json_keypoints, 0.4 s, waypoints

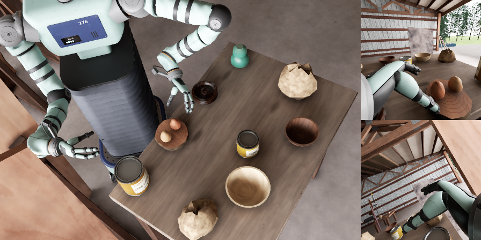R 530 5 280, -19 97 -11, 92 22 33, 81, tips 13 -10 103, 18 89 104, 3 90 105. L 341 297 95, 62 -39 -68, -66 -73 -19, 81, tips 13 10 103, 18 -89 104, 3 -89 105. Camera 1201 325 1318, -55 -2 -84, 17 97 -14
{"right": {"points": [552.8, -112.4, 293.4, 483.6, -6.4, 263.3, 576.2, 15.6, 296.0], "thumb": [12.6, -10.3, 103.3], "index": [17.8, 89.0, 104.3], "middle": [3.4, 89.6, 105.3]}, "left": {"points": [266.2, 344.0, 176.5, 307.2, 260.7, 85.3, 373.9, 333.6, 104.2], "thumb": [12.7, 10.3, 103.3], "index": [17.8, -89.0, 104.3], "middle": [3.4, -89.5, 105.3]}}

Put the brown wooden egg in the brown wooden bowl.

{"right": {"points": [552.7, -112.1, 293.3, 483.5, -6.1, 263.2, 576.0, 15.9, 296.1]}, "left": {"points": [272.6, 338.6, 168.4, 316.1, 257.5, 78.0, 378.6, 326.4, 95.9], "thumb": [12.7, 1.8, 104.3], "index": [17.8, -80.5, 105.3], "middle": [3.4, -80.4, 105.3]}}
